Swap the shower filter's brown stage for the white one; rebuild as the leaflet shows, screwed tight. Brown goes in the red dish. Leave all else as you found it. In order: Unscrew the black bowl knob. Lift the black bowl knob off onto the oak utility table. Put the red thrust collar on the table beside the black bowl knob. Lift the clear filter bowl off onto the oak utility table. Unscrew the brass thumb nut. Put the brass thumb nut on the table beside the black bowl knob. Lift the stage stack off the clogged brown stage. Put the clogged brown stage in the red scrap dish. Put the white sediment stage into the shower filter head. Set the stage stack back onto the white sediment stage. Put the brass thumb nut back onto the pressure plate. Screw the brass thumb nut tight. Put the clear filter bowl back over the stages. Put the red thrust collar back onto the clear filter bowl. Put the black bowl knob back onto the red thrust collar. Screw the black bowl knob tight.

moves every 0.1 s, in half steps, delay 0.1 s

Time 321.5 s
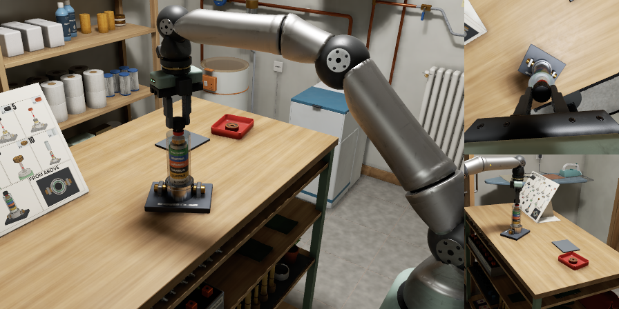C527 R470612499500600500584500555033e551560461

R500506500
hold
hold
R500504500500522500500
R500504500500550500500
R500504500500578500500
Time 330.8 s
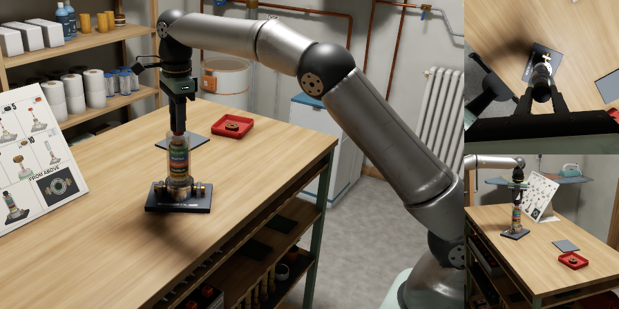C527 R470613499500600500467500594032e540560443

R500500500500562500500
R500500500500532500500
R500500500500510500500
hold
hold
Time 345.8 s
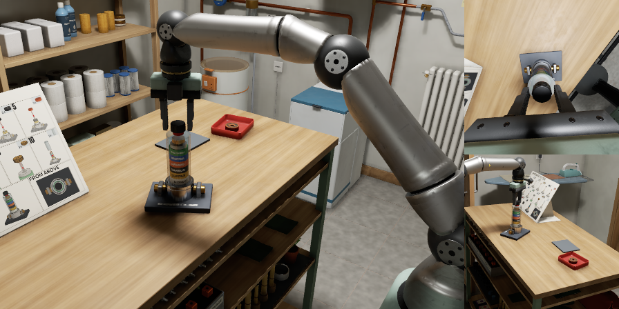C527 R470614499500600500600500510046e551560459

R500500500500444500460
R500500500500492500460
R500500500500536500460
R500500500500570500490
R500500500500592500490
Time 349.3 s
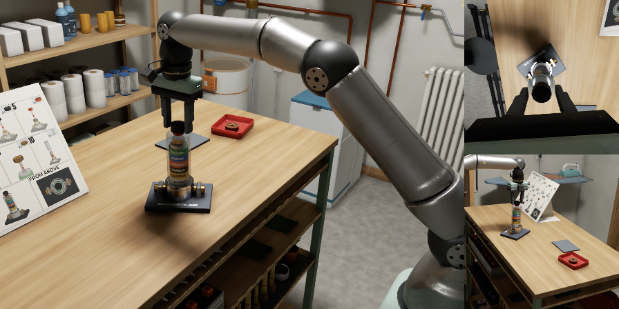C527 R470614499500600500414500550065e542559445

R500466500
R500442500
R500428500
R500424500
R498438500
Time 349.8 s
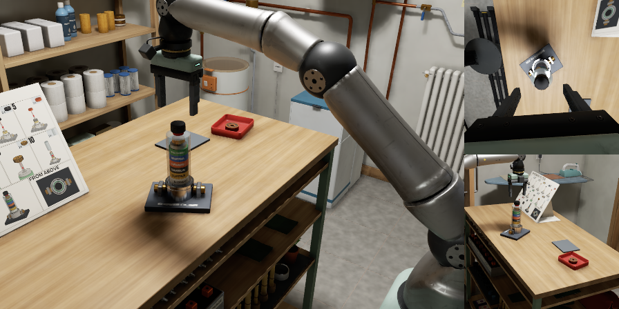C527 R470600499500600501414499551080e542560446

R500458500
R500478500
hold
hold
hold
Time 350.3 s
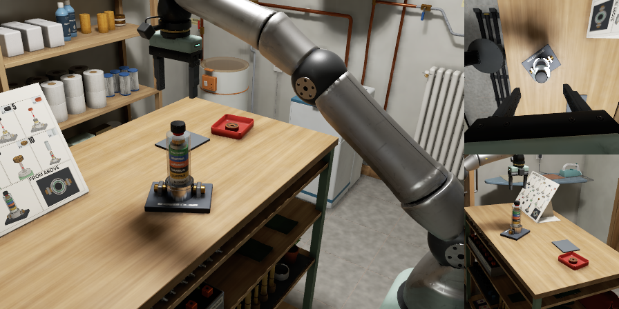C527 R470592499500600500414500551080e540565450

hold
hold
hold
hold
hold
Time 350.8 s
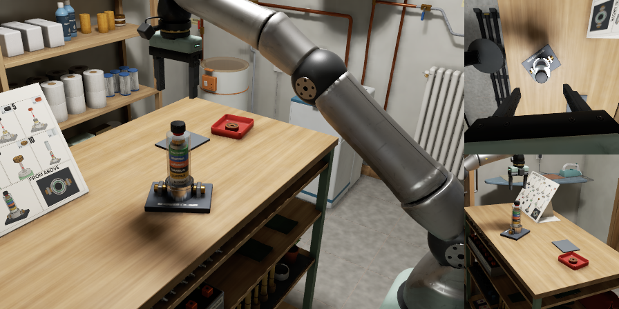C527 R470592499500600500414500551080e540565450

hold
hold
hold
hold
hold
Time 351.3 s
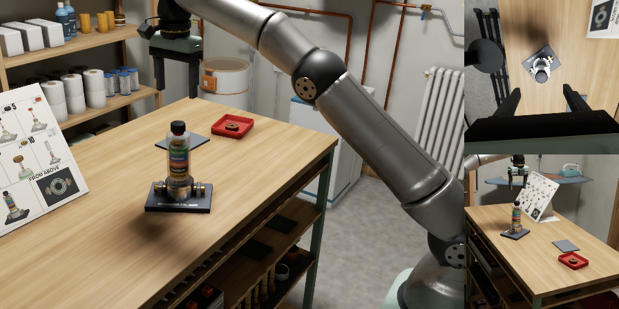C527 R470592499500600500414500551080e540565450

done
